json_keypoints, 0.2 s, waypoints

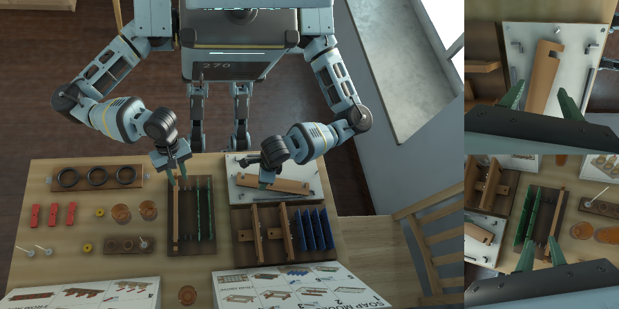R 487 -192 961, 38 19 -90, 42 -91 -1, 28. L 458 94 863, 0 1 -100, -98 21 0, 66. Base. Camera 890 -170 1914, -44 14 -88, 10 99 11
{"right": {"points": [440.7, -214.7, 1069.9, 476.5, -170.3, 961.6, 496.8, -213.8, 961.1]}, "left": {"points": [458.7, 93.0, 982.8, 416.3, 102.6, 862.9, 500.5, 84.7, 862.6]}, "base": [0.0, 0.0, 0.000]}

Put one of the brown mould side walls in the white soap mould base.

{"right": {"points": [440.7, -214.8, 1069.9, 476.5, -170.4, 961.6, 496.8, -213.9, 961.1]}, "left": {"points": [458.6, 93.2, 977.9, 416.3, 102.7, 858.0, 500.5, 84.8, 857.7]}, "base": [-0.1, 0.0, 0.000]}
